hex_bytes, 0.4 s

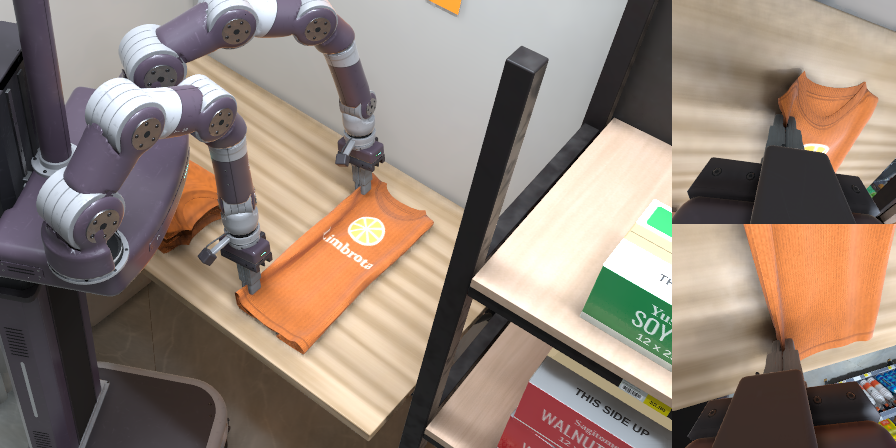R -37 1477 1201, 15 98 -13, 78 -20 -59, 5. L 197 1477 1506, 16 98 -13, 78 -20 -60, 5. Base. Camera 1519, 7 73 68, 100 -9 0

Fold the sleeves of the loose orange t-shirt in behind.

801770876800800800ED17FF77A874800800800ED5800800800
